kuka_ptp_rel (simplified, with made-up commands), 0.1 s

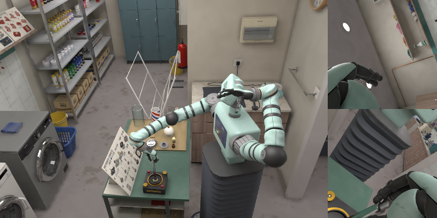R joints 73 16 -52 39 149 -138 -64, 487 -66 1113, 0 0 -100, -90 44 0, 18, tips 13 24 105, 20 54 105, 5 55 105. L joints 160 93 -54 126 138 -132 52, 155 256 1711, 81 55 -21, -58 69 -44, 81, tips 13 10 103, 18 -89 104, 3 -90 105. Torso joints 445. Base. Camera 548 1127 2340, -11 -81 -57, -98 17 -6

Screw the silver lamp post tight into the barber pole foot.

R: PTP_REL {A1 -0.05, A2 0.08, A3 0.01, A4 0.14, A5 0.02, A6 0.00, A7 0.04}
R: GRIP(9.1)
R: SET_thumb({thumb_x -0.1, thumb_y 3.0, thumb_z 0.0})
R: SET_index({index_x 0.0, index_y -2.4, index_z 0.0})
R: SET_middle({middle_x 0.0, middle_y -2.0, middle_z 0.0})
L: PTP_REL {A1 0.08, A2 -0.10, A3 -0.05, A4 -0.02, A5 0.04, A6 -0.07, A7 0.11}
